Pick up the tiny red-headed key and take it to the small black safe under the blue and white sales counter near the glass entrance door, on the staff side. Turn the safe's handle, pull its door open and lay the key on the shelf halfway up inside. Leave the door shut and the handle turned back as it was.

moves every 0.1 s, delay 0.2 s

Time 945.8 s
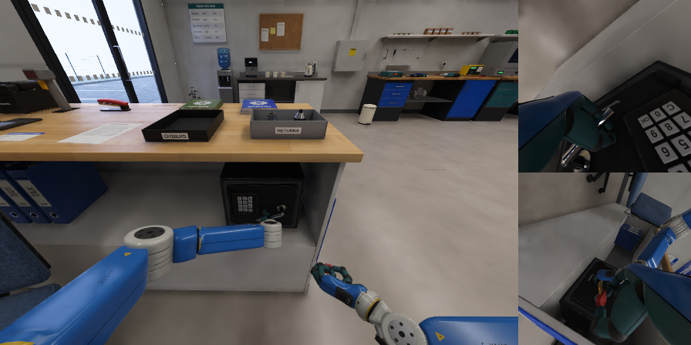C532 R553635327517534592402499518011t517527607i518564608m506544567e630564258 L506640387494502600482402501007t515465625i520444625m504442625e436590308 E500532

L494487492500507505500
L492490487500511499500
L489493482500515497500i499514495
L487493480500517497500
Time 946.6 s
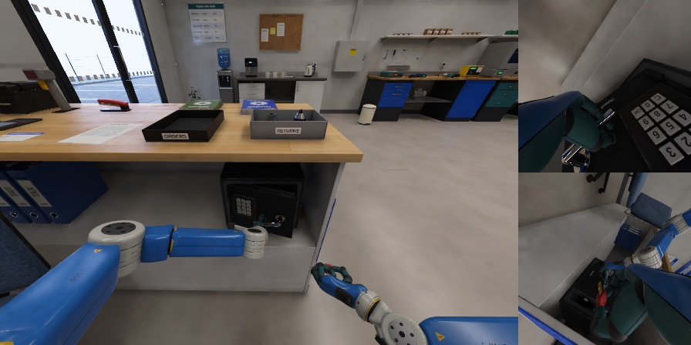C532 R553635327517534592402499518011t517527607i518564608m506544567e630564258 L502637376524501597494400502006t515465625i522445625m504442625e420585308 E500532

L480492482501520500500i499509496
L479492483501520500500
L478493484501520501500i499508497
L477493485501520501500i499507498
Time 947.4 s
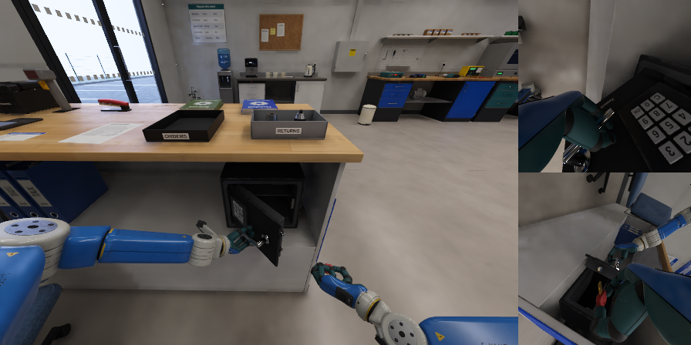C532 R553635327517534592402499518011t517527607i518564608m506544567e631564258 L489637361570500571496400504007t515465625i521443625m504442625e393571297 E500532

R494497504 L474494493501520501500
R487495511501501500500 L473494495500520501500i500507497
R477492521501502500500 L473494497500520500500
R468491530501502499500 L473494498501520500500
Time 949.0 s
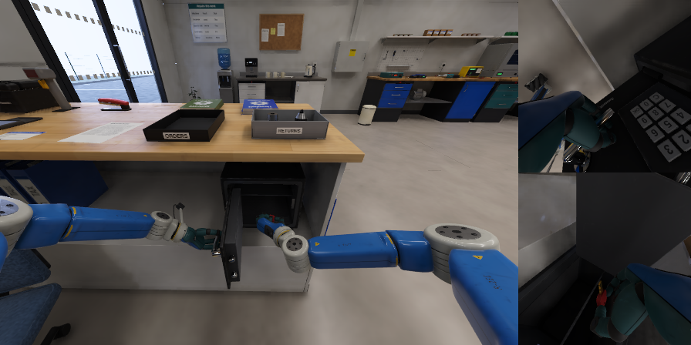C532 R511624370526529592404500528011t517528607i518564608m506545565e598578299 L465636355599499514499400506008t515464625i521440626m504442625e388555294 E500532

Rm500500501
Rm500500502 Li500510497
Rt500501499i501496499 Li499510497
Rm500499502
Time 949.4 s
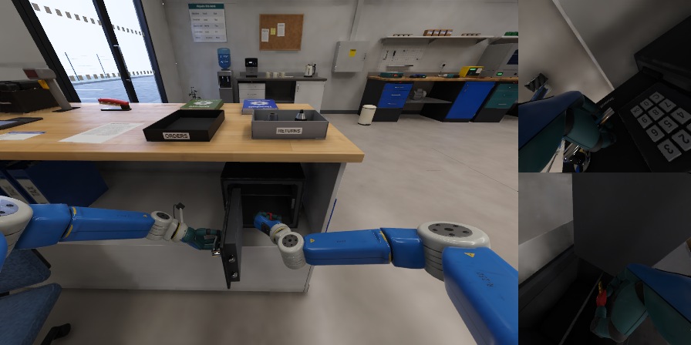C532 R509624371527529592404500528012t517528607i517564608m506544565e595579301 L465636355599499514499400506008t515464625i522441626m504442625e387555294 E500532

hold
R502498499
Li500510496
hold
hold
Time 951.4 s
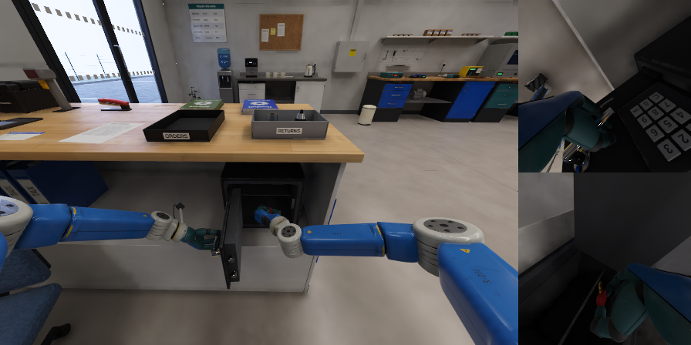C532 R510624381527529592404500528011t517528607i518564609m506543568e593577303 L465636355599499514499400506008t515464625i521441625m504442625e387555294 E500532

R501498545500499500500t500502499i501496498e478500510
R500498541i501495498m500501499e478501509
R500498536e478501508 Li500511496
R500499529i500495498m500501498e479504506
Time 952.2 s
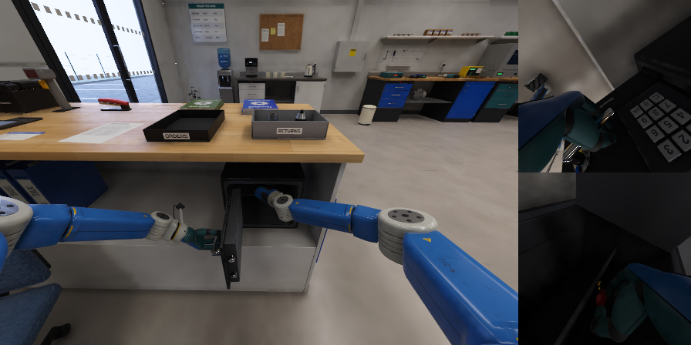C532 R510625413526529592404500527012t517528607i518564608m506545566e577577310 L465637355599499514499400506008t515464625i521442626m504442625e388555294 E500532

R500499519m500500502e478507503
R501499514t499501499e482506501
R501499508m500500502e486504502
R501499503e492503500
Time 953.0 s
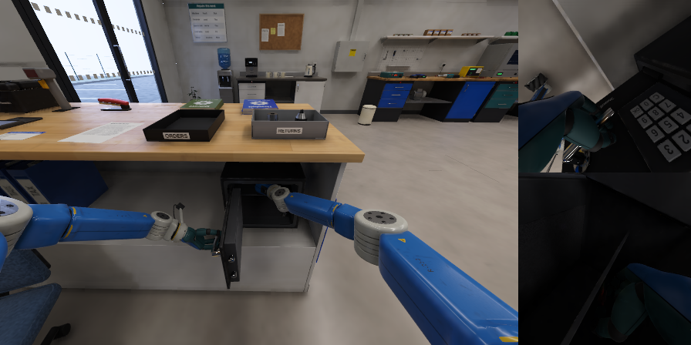C532 R509626425526529592404500527012t517528607i518564608m506544568e566580311 L465636355599499514499400506008t515464625i521442625m504442625e388555294 E500532

hold
hold
R501496499
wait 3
R501496498
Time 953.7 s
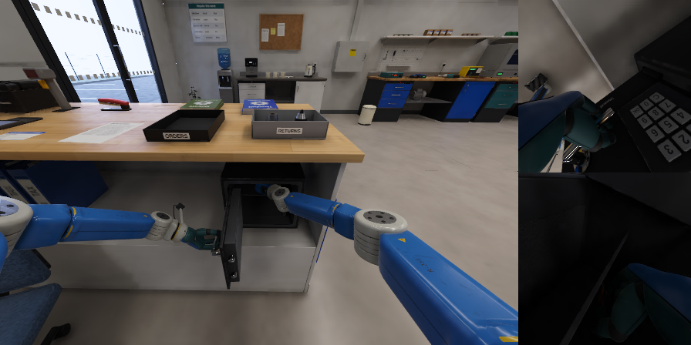C532 R509626425526529592404500527012t517528607i518564608m506544568e566580311 L465636355599499514499400506008t515464625i521442625m504442625e388555294 E500532

Li499509496
R501498498
R500500498
R500502498
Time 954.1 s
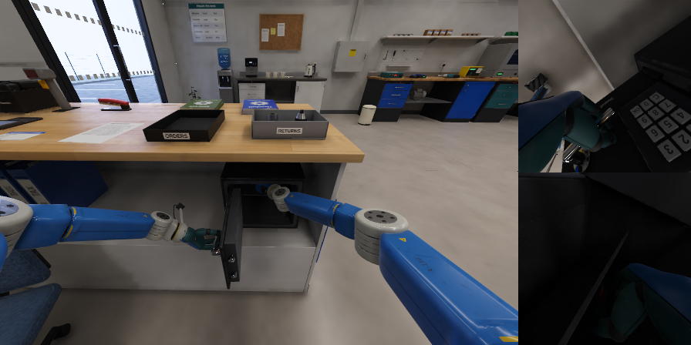C532 R510626425526529592404500527012t517528607i518564608m506544568e566580312 L465636355599499514498400506007t515464625i521442625m504442625e388555294 E500532

R501502499 Li500509498
R501503499 Li500508498
R501502499501500500500
R500502498 Li500509498
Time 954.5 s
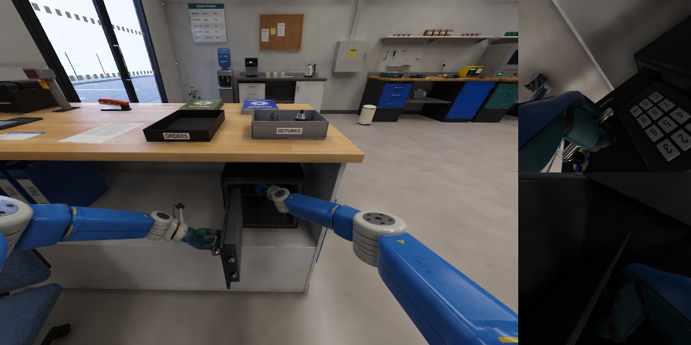C532 R510628425526529592404500527012t517528607i518564608m506544568e565581311 L465636355599499514499400506008t515464625i521442625m504442625e388555294 E500532

R501502498
R501504498
R501497499 L501498499500500500500
Li499511497
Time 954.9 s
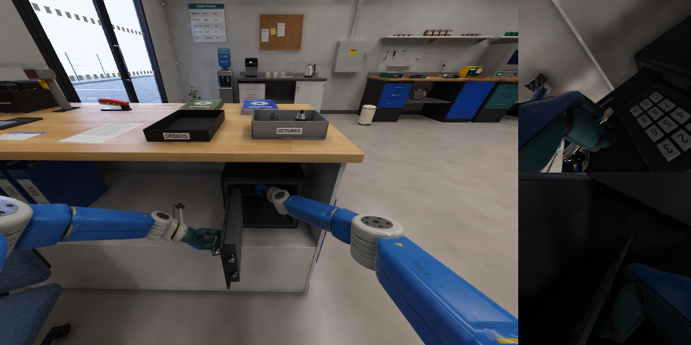C532 R509629425526529592404500527011t516528606i518564608m506544568e564583311 L465636355599499514499400506008t515464625i521440626m504442625e388555294 E500532

hold
Li499509497
hold
hold
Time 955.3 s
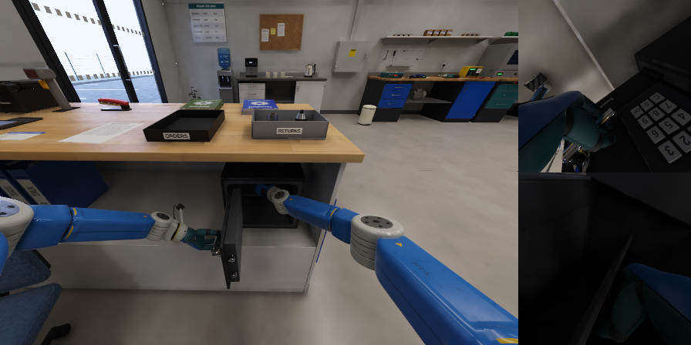C532 R509629425526529592404500527011t516528606i518564608m506544568e564583311 L465637355599499515498400506007t515464625i521442626m504442625e388555294 E500532

hold
Li500508497
Rt501501499i500497499 Li500507497
Rt501500500i500499500
Rt500499500i500501500
Rt499497501i500503500
Rt499495500i500505499 Li499506498
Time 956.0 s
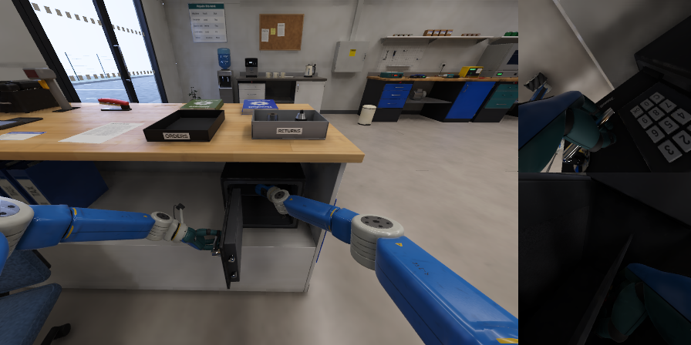C532 R509629425526529592404500527012t516528606i518564608m506544568e564583311 L466637355599499514498400506007t515465625i521443625m504442625e388555294 E500532

Rt499491500i499509499m500500502 Li499505499
Rt500495500i499507500m500499504
Ri499504500m500499505 Li500505499
hold
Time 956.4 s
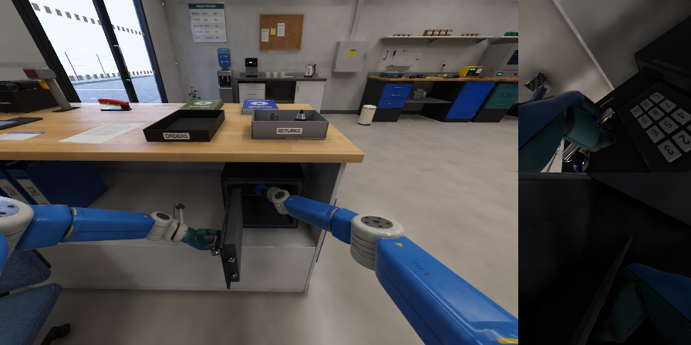C532 R509629425526529592404500527020t515522607i517570607m506544568e564583311 L466637355599499514498400506007t515465625i521443625m504442625e388555294 E500532

Rt501501499m500500502
hold
Rm500500501
R501497498
R501496498
R501494497
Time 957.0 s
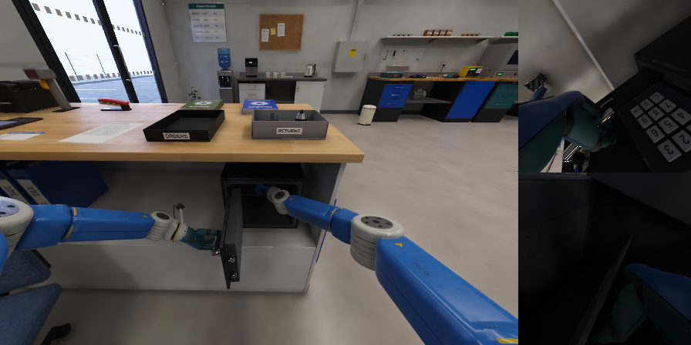C532 R509629425526529592404500527023t516520606i516574608m506543574e564583311 L465637355599499514498400506008t515465625i521442625m504442625e388555294 E500532

R500491494
R500489489
R501489482
R501491474
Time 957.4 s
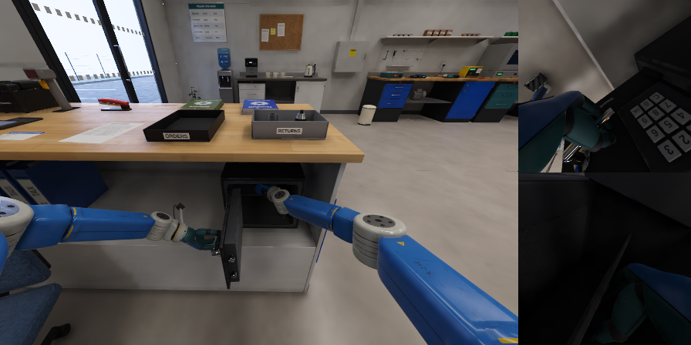C532 R509628424526529592404500527023t516520606i516574608m506543574e566582311 L465637355599499514498400506008t515465625i521442625m504442625e388555294 E500532

R501492467 Li500505498
R500493462
R500494456e527494493
R500496450e527497491 Li500505499
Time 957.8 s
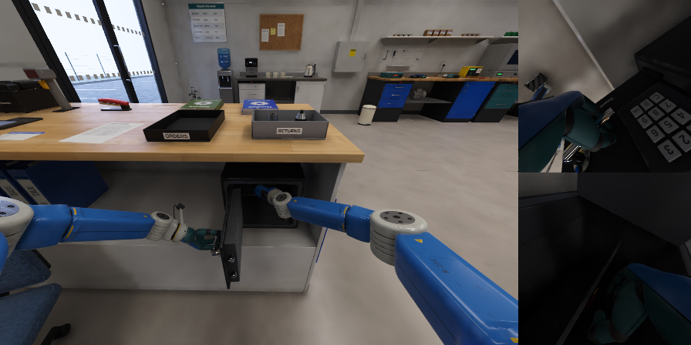C532 R509625415526529592404500527023t516520606i516574608m506543574e576579310 L465637355599499514498400506008t515465625i521442625m504442625e388555294 E500532

R500496446e526500489
R501497445e524502488
R505498447e522502488 Li499505499
R511500449e524504485
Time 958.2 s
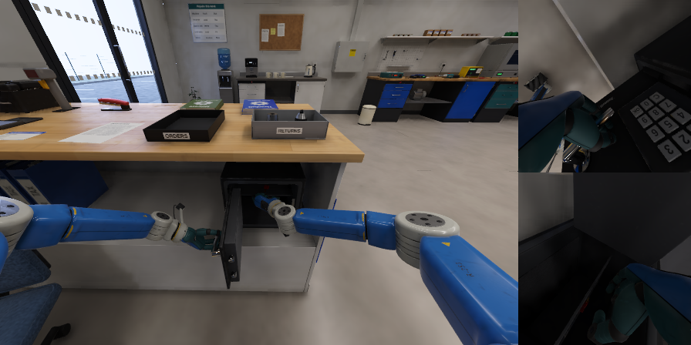C532 R509623395526529592404500527023t516520606i516574608m506543574e587577306 L465636355599499514498400506008t515465625i522442625m504442625e388555294 E500532

R522503454500501501500e528504481
R533506460e533502476
R541508463e537500471
R544509465e537498468
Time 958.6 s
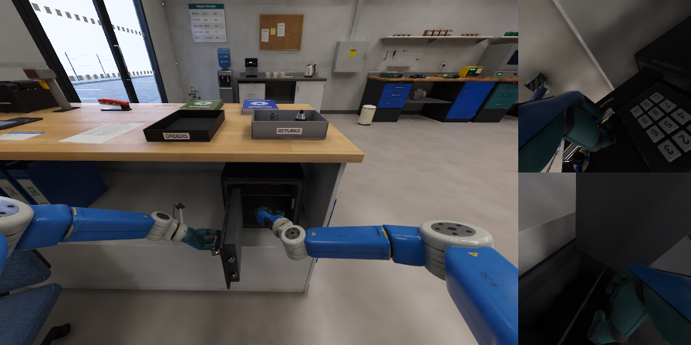C532 R513624375526529592404500527023t516520606i516574608m506543574e598578300 L465637355599499514498400506008t515465625i521441626m504442625e388555294 E500532

R545509465e535496466
R545509466e534493464
R545509466 Li500506498
R545510465
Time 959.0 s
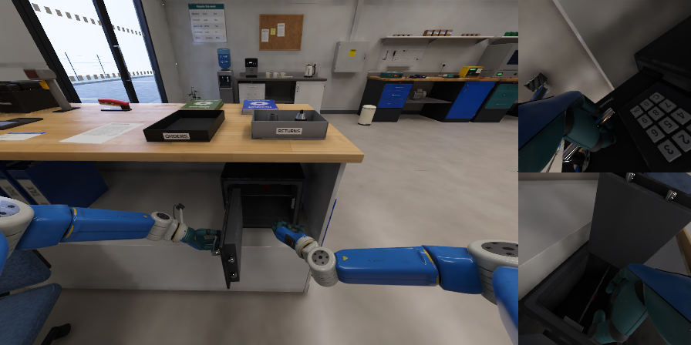C532 R530628361526529592404499528023t516520606i516574608m506543574e613577287 L465637355599499514498400506008t515465625i521441626m504442625e387555294 E500532

R543509466
R542509467
R533506474
R523504482e509489483
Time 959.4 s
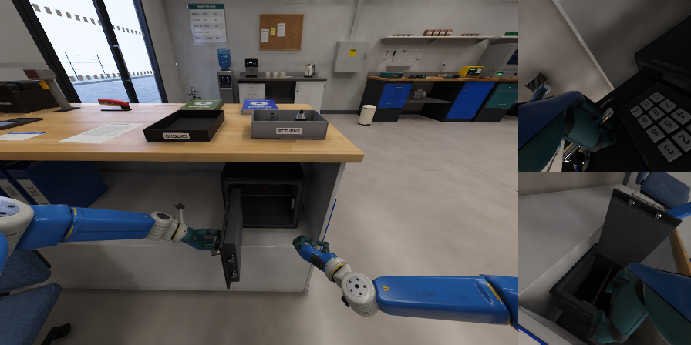C532 R545632349526530592404499528023t516520606i516574608m506543574e625573271 L465637355599499514498400506008t515465625i521442625m504442625e387555294 E500532

R512501490
Li499505498
R501499499
hold
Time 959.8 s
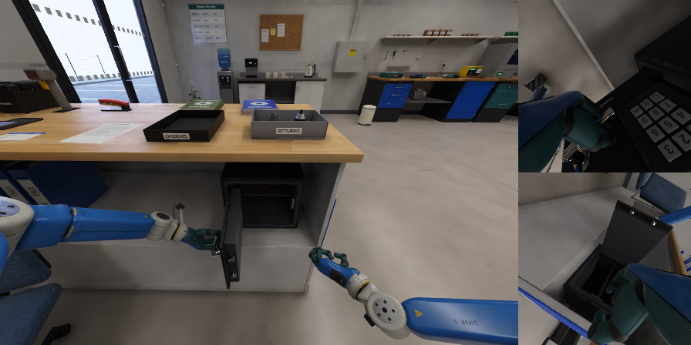C532 R558635339526529592404499528023t516520606i516574608m506543574e629568262 L465636355599499514498400506008t515465625i521442625m504442625e387555295 E500532

hold
Li500504499
hold
R499499499
R499500500
Li500504499
hold
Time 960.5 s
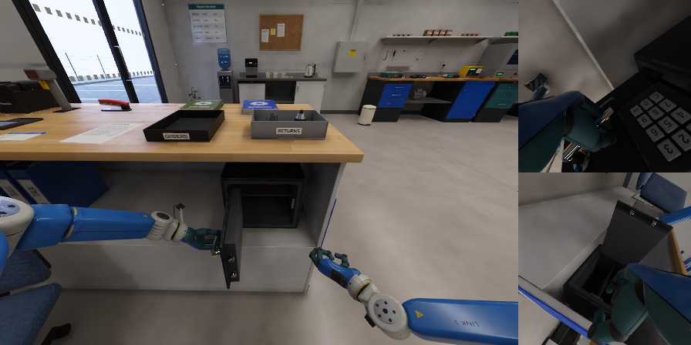C532 R558635339526529592404499528023t516520606i516574608m506543574e629568262 L465636355599499514498400506008t515465625i521442625m504442625e387555295 E500532

R500498499
Li500504500
hold
hold
hold
Li500505498
Li500506498
hold
Li500505498
hold
hold
hold
Li499504499
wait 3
L502498499499498500500
L506499499497496500500
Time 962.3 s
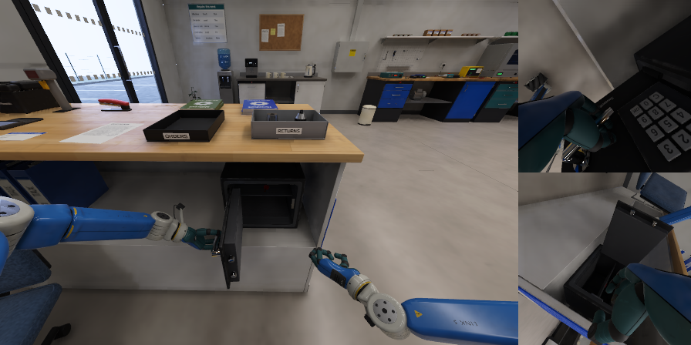C532 R558635339526529592404499528023t516520606i516574608m506543574e629569262 L465636355599499514498400506008t515464625i521442625m504442625e387555295 E500532

L511501498494492501500
L516502497493489501500
L522502498493485500500i500501500
L525501499495484499500i500498501
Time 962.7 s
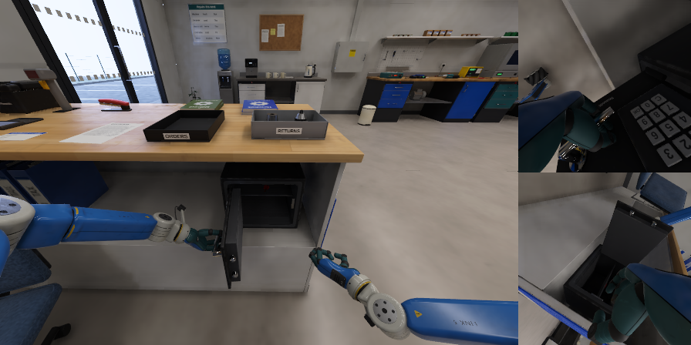C532 R558635339526529592404499528023t516520606i516574608m506543574e629569262 L467637355598500520498401510006t515464625i521445624m504443624e388555295 E500532

L527501501498482500500i500496501m500497502
L527500502499482500500m499496502
L526499504500481500500
L525499505500481500500m499496502
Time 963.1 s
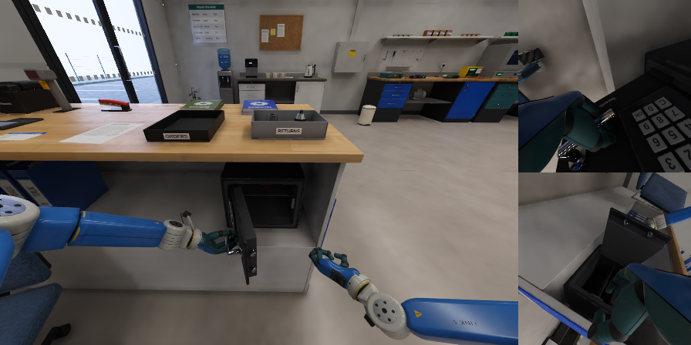C532 R558635339526529592404499528023t516520606i516574608m506543574e629569262 L476638356591502541495401516006t515465625i521444625m504444624e389556296 E500532

L525499507500481500500m500496502
L525499509500481500500
L524499510500482500500e515528507
L522499512500481500500
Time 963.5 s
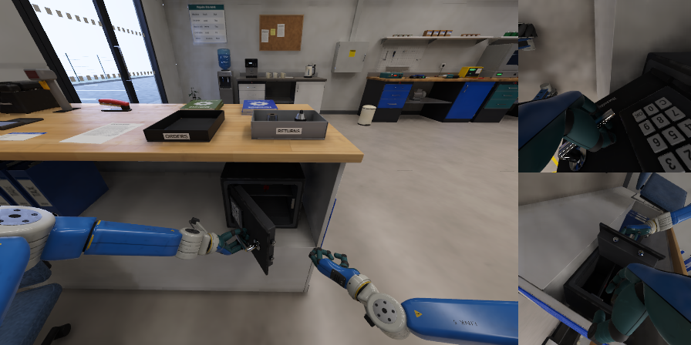C532 R558635339526529592404499528023t516520606i516574608m506543574e629569263 L486638360575502566490401514007t515464625i521442625m504442625e391563297 E500532

L521499514500481500500
L521499516500481500500
L520499517500481500500
L518499518500481500500
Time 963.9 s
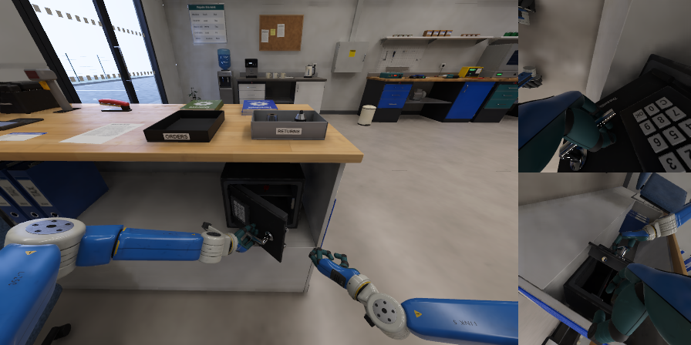C532 R558635339526529592404499528023t516520606i516574608m506543574e629569263 L494638366556502583487401511008t515464625i521442625m504441625e398574301 E500532

L516499519501481500500
L515499520501482500500
L513499520500482500500
L511498519500484500500
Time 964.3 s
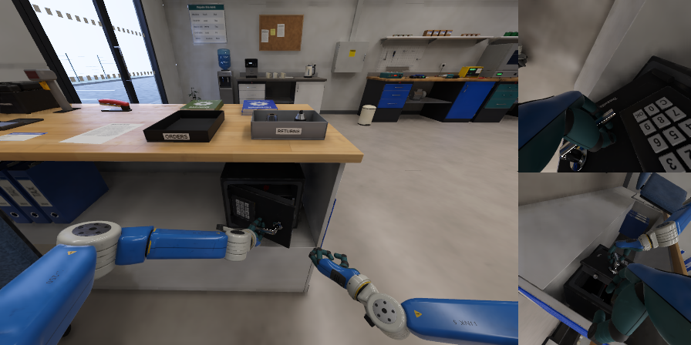C532 R558635339526529592404499528023t516520606i516574608m506543574e629569263 L500638374532502595485401507008t515464625i521442625m504441626e410582305 E500532

L509498516500486500500
L507498514500488500500
L505499512500490500500
L503499510500492500500m500499500
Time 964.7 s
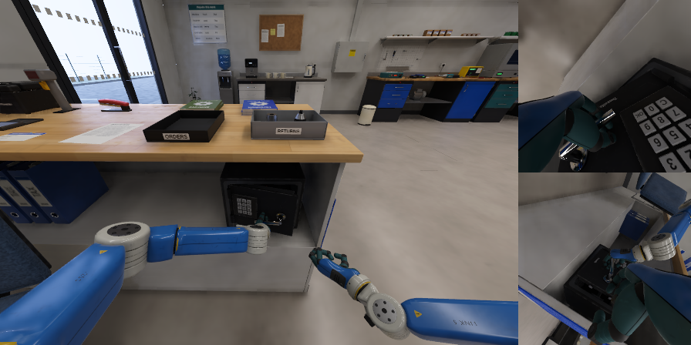C532 R557635339526529592404499528023t516520606i516574608m506543574e629569263 L504638381511502599484401504008t515464625i521442625m504440626e424586309 E500532

L502499508500494499500
L501499506500495500500
L501498504500496500500m500500501
L501498503
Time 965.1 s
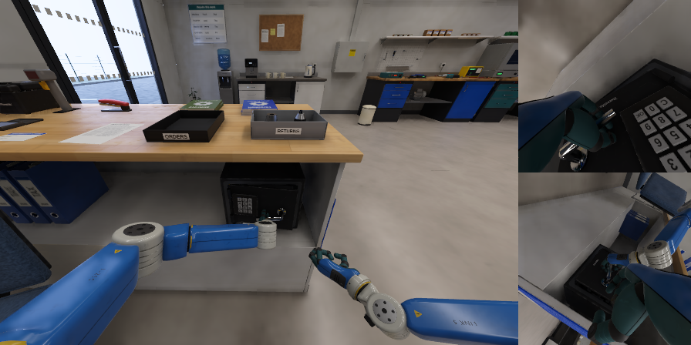C532 R557635339526529592404499528023t516520606i516574608m506543574e629569262 L505638385501502600483401502008t515464625i521442625m504441625e431587310 E500532

hold
L499498501501499500500
hold
Lm500501499
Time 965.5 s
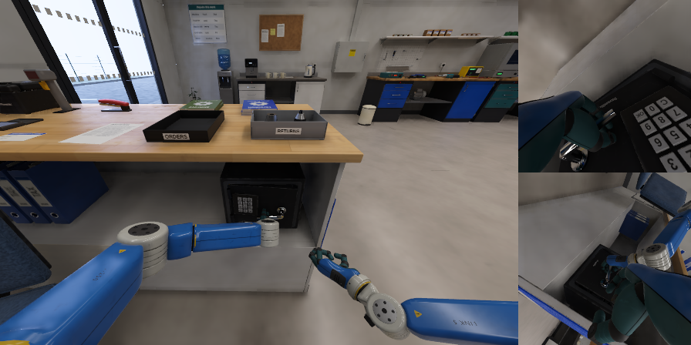C532 R557635339526529592404499528023t516520606i516574608m506543574e629569262 L505638386498502600483401502008t515465625i521442625m504441626e433588310 E500532

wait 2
L500499499
hold
L500499500
L500499502500499499500
L500499503500498499500
L500499503500497499500
